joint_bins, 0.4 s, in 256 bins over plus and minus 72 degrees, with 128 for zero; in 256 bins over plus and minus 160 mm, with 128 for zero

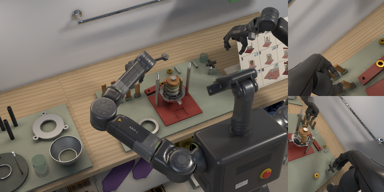R joints 108 63 -58 109 96 -91 19, 460 -259 283, 0 0 -100, 87 50 0, 43, tips 15 18 124, 23 76 125, 6 76 125, -9 40 66, -21 39 59. L joints 111 34 -95 93 68 -72 62, 613 128 132, 0 0 -100, -100 1 0, 8, tips 15 -30 124, 15 -62 125, 6 -43 74, -10 -40 66, -21 -39 60. Torso joints 189. Base. Camera -571 635 1434, 61 -28 -74, -42 -91 -1

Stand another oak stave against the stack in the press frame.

128 128 128 128 128 128 128 114 128 128 128 128 128 128 128 128 128 128 128 128 128 128 128 126 130 127 129 126 129 129 21 128 128 128 128 128 128 128 128 128 128 128 128 128 128 128 128 128 128 128
